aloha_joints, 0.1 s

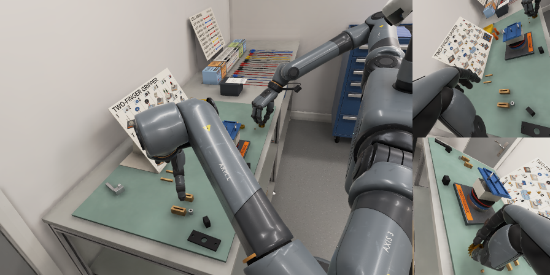R joints 88 108 -103 133 112 -29 -28, 466 -267 81, 4 5 -100, 60 80 6, 5, tips 17 35 123, 24 56 124, 6 56 124, -13 42 57. L joints 8 84 18 122 105 -78 -9, 482 318 252, 0 0 -100, -70 72 0, 96, tips 17 22 117, 30 -115 118, 6 -116 119, -19 -116 116. Torso joints 626. Base. Camera 166 668 660, 45 -70 -55, -87 -48 -9
[0.140, 1.472, 0.318, 2.124, 1.836, -1.367, -0.165, 1.00, 0.017, 0.022, 0.117, 0.030, -0.115, 0.118, 0.006, -0.116, 0.119, -0.019, -0.116, 0.116, 1.528, 1.887, -1.796, 2.320, 1.953, -0.506, -0.481, 0.05, 0.017, 0.035, 0.123, 0.024, 0.056, 0.124, 0.006, 0.056, 0.124, -0.013, 0.042, 0.057, 0.626, 0.000, 0.000, 0.000]

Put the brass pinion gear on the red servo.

[0.139, 1.471, 0.318, 2.124, 1.836, -1.367, -0.166, 1.00, 0.017, 0.022, 0.117, 0.030, -0.115, 0.118, 0.006, -0.117, 0.119, -0.019, -0.116, 0.116, 1.549, 1.887, -1.772, 2.300, 2.038, -0.559, -0.564, 0.00, 0.017, 0.043, 0.121, 0.024, 0.051, 0.123, 0.006, 0.052, 0.122, -0.013, 0.041, 0.058, 0.626, 0.000, 0.000, 0.000]
